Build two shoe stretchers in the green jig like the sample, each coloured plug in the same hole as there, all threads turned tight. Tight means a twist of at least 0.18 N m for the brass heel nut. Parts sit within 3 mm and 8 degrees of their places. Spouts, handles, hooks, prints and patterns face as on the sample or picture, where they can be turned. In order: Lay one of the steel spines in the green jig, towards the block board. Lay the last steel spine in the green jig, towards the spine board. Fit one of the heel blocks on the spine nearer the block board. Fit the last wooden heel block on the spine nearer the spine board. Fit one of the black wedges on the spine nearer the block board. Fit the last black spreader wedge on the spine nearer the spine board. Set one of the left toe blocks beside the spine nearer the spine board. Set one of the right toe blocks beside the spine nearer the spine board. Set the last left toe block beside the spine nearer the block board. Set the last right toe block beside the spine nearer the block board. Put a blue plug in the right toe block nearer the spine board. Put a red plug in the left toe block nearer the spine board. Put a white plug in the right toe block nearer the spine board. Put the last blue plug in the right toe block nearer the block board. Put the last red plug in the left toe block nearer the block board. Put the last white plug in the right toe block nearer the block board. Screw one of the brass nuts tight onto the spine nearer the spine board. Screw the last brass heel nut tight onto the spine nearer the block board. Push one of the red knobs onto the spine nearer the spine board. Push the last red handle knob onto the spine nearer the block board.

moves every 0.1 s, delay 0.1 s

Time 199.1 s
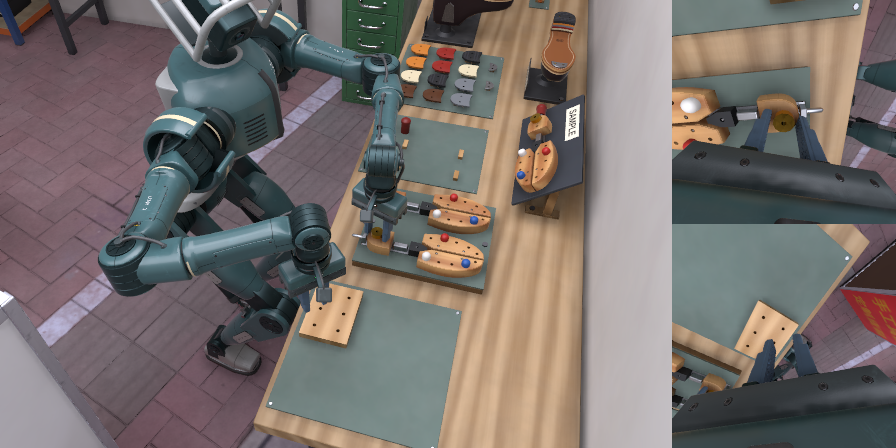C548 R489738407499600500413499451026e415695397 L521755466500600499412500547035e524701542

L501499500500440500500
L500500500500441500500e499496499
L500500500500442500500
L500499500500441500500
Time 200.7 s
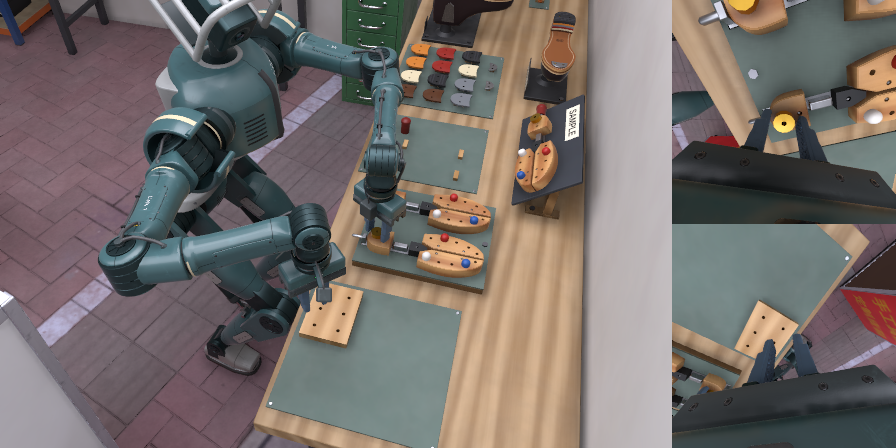C548 R489738407499600500413499451026e415695397 L521754466500600500570500429035e523697541

L500501500500502500500
L500500500500508500500
L500500500500527500500
L500500500500547500500
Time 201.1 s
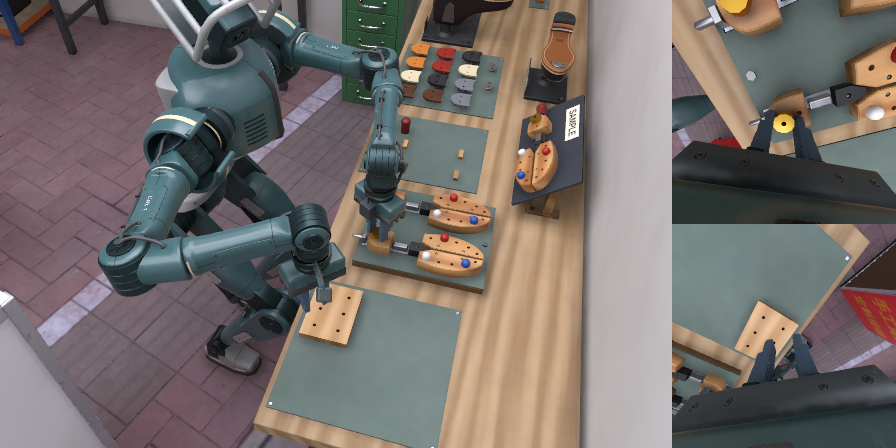C548 R489738407499600500413499451026e415695397 L521755466500600499557500418026e523698541

L500500500500557500500e500501499
L500500500500559500500
L500500500500560500500
L500500500500560500500
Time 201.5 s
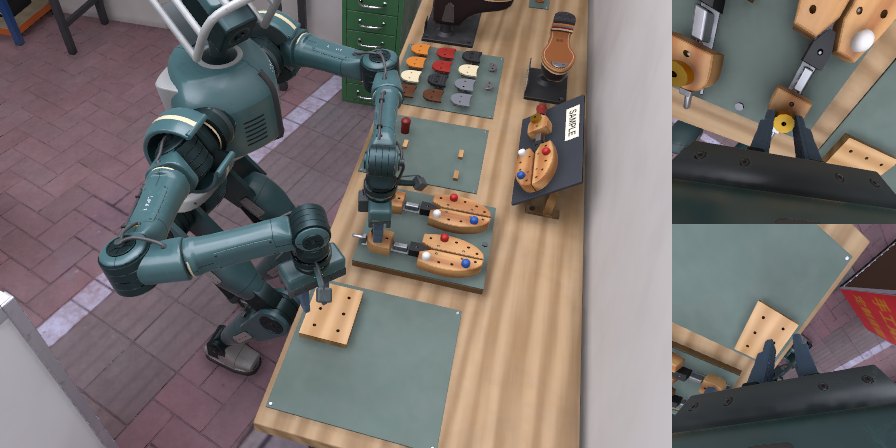C548 R489738407499600500413499451026e415696397 L521755466500600499474499403026e524699541

L500500501501559500500e500500501
L500501501501559500500
L500501501501559500500
L500501501500559500500e500500499
